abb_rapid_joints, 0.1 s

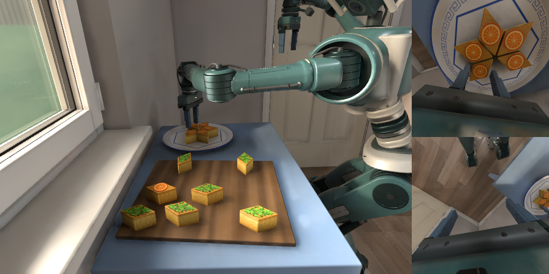R joints 134 34 -96 108 -49 96 -105, 336 -105 1068, 0 0 -100, 0 100 0, 110. L joints 85 43 -85 77 86 -90 43, 551 275 814, 0 0 -100, -16 99 0, 46. Torso joints 268. Base. Camera -118 964 1163, 60 -69 -40, -77 -64 -5
T_ROB_R: MoveAbsJ [134.4,34.2,-96.3,108.4,-49.3,96.5,-105.4], vmax, fine, tool0;
T_ROB_R: g_MoveTo 110.0;
T_ROB_L: MoveAbsJ [84.5,42.9,-85.1,76.7,85.9,-90.0,43.0], vmax, fine, tool0;
T_ROB_L: g_MoveTo 45.8;
Set_torso [268.4];
Set_base [0.0,0.0,0.0];

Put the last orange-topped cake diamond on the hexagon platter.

T_ROB_L: MoveAbsJ [86.8,43.8,-83.7,77.6,87.0,-93.4,43.0], vmax, fine, tool0;
